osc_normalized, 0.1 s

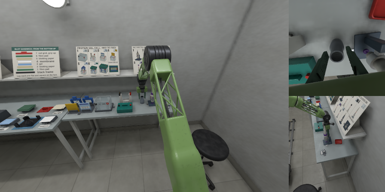R 948 113 864, 0 0 -100, 13 -99 0, 52. Base. Camera 30 185 1447, 85 -9 -52, -11 -99 0

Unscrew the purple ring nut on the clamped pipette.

[0.000, 0.000, 0.048, 0.000, 0.000, 0.000, 0.00, 0.000, 0.000, 0.000]
